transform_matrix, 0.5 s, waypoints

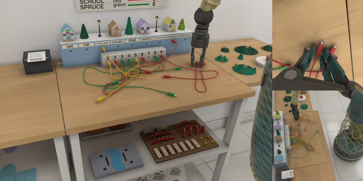R 474 -680 819, -1 0 -100, -96 -26 1, 26. Camera 226 452 1299, 40 -76 -51, -88 -48 2
matrix: 0.263 -0.965 -0.014 0.474 -0.965 -0.263 0.002 -0.680 -0.006 0.013 -1.000 0.819; gripper: 0.026

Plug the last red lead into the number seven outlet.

matrix: 0.263 -0.965 -0.014 0.472 -0.965 -0.263 0.002 -0.681 -0.006 0.013 -1.000 0.818
